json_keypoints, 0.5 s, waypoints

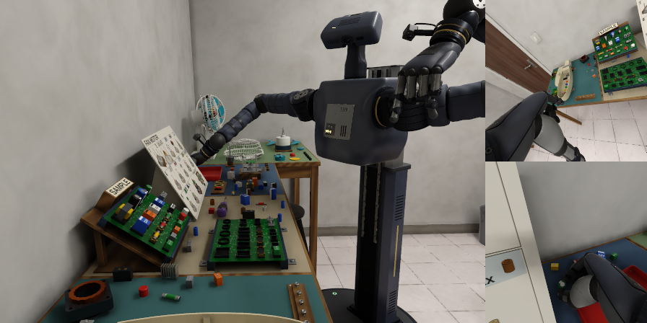R 482 -570 25, 50 17 -85, 32 -95 0, 6, tips 15 32 125, 16 61 126, 7 44 75, -10 40 66, -21 39 60. L 314 406 344, 0 0 -100, -100 0 0, 72, tips 15 12 123, 15 -106 124, 6 -44 75, -10 -40 66, -22 -39 60. Base. Camera 906 815 401, -45 -87 -21, -88 47 -3
{"right": {"points": [421.9, -590.9, 126.7, 478.1, -558.3, 25.0, 486.3, -582.6, 25.0], "thumb": [15.3, 31.9, 125.3], "index": [15.6, 61.1, 126.4], "middle": [6.5, 43.9, 74.6], "ring": [-9.8, 40.3, 66.3], "little": [-20.9, 39.2, 59.9]}, "left": {"points": [313.8, 406.3, 464.1, 267.9, 406.1, 344.1, 359.9, 406.2, 344.2], "thumb": [15.1, 12.3, 123.0], "index": [15.5, -105.5, 123.8], "middle": [6.2, -43.9, 74.8], "ring": [-10.2, -40.3, 66.3], "little": [-21.7, -39.0, 60.1]}, "base": [0.0, 0.0, 0.000]}

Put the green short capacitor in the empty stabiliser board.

{"right": {"points": [422.9, -590.9, 147.3, 479.0, -561.0, 45.1, 485.4, -579.9, 45.0], "thumb": [16.3, 42.0, 121.4], "index": [17.0, 52.0, 122.6], "middle": [6.6, 44.0, 69.0], "ring": [-9.8, 40.2, 60.5], "little": [-20.1, 39.2, 55.2]}, "left": {"points": [313.8, 406.2, 464.1, 268.4, 406.0, 344.1, 359.2, 406.1, 344.2], "thumb": [15.0, 12.0, 123.1], "index": [15.7, -105.7, 124.2], "middle": [5.7, -43.0, 75.2], "ring": [-10.2, -40.4, 66.7], "little": [-21.4, -39.0, 60.1]}, "base": [0.0, 0.0, -0.001]}
